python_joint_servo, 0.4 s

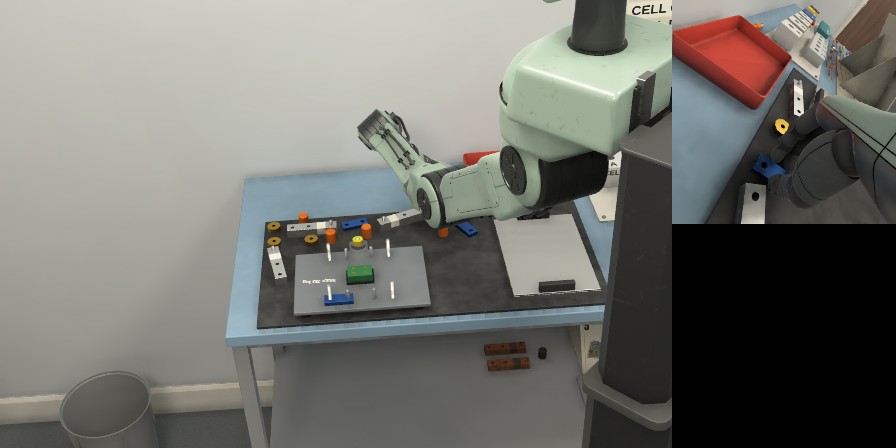R joints 25 46 43 -35 -102 107, 605 -379 32, 1 0 -100, -72 -69 0, 15, tips 19 39 149, 31 73 150, 8 73 150, -13 49 80. Torso joints 639. Base. Camera -501 911 1222, 61 -54 -58, -70 -71 -8
arm.servo_j([0.437, 0.809, 0.758, -0.611, -1.780, 1.873])
arm.gripper.move(0.015)
arm.move_thumb(0.019, 0.039, 0.149)
arm.move_index(0.031, 0.073, 0.150)
arm.move_middle(0.008, 0.073, 0.150)
arm.move_ring(-0.013, 0.049, 0.080)
torso.move(0.639)
base.move(0.000, 0.000, 0.000)

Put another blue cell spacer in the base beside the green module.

arm.servo_j([0.437, 0.813, 0.745, -0.611, -1.773, 1.878])
arm.gripper.move(0.006)
arm.move_thumb(0.019, 0.046, 0.149)
arm.move_index(0.030, 0.071, 0.150)
arm.move_middle(0.008, 0.072, 0.149)
